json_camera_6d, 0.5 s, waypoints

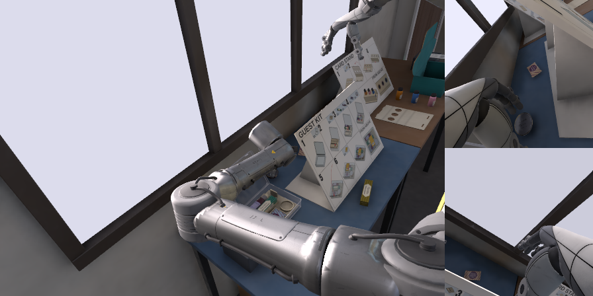R 392 -311 935, 15 80 58, -64 -37 67, 104, tips 9 -10 133, 25 112 135, 7 113 135, -11 113 131. L 193 66 1035, 11 80 59, -27 60 -75, 66, tips 11 -7 134, 26 -88 135, 6 -90 135, -11 -43 71. Base. Camera 780, -15 -80 -59
{"right": {"position": [0.392, -0.311, 0.935], "rotation": [-0.751, 0.478, -0.456, -0.642, -0.369, 0.672], "gripper": 0.104, "thumb": [0.009, -0.010, 0.133], "index": [0.025, 0.112, 0.135], "middle": [0.007, 0.113, 0.135], "ring": [-0.011, 0.113, 0.131]}, "left": {"position": [0.193, 0.066, 1.035], "rotation": [0.957, 0.072, -0.281, -0.267, 0.600, -0.755], "gripper": 0.066, "thumb": [0.011, -0.007, 0.134], "index": [0.026, -0.088, 0.135], "middle": [0.006, -0.090, 0.135], "ring": [-0.011, -0.043, 0.071]}, "base": [0.000, 0.000, 0.000]}

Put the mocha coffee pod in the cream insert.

{"right": {"position": [0.392, -0.311, 0.934], "rotation": [-0.751, 0.478, -0.456, -0.643, -0.370, 0.671], "gripper": 0.104, "thumb": [0.009, -0.010, 0.133], "index": [0.025, 0.112, 0.135], "middle": [0.007, 0.113, 0.135], "ring": [-0.011, 0.113, 0.131]}, "left": {"position": [0.188, 0.064, 1.083], "rotation": [0.959, 0.091, -0.268, -0.267, 0.603, -0.751], "gripper": 0.057, "thumb": [0.012, -0.014, 0.134], "index": [0.026, -0.085, 0.136], "middle": [0.007, -0.086, 0.135], "ring": [-0.011, -0.043, 0.071]}, "base": [0.000, 0.000, 0.000]}
